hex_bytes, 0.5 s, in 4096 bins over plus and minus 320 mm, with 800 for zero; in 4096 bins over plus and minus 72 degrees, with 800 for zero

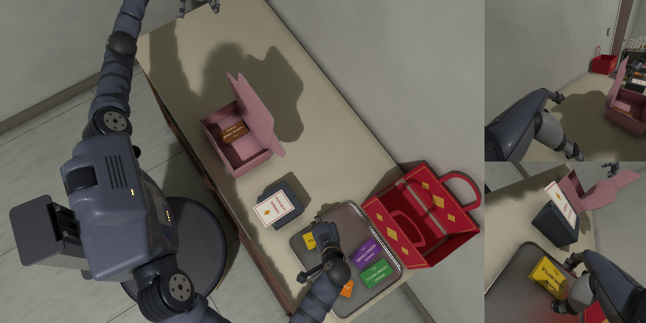R 268 1230 160, 32 93 15, -37 -2 93, 64, tips 15 7 125, 24 86 125, 6 86 125, -10 40 66, -22 39 60. L -142 1024 871, 17 81 -57, -98 18 -4, 96, tips 15 12 123, 23 -106 124, 6 -106 125, -10 -40 66, -21 -39 59. Base. Camera 2054, 0 95 32, 100 0 0

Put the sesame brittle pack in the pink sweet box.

82E7FC87D8008008007537FF82B8008007CF8008007D0800800800800800800800800800800800800800000800800800800800800800800800800800800800800800800800800
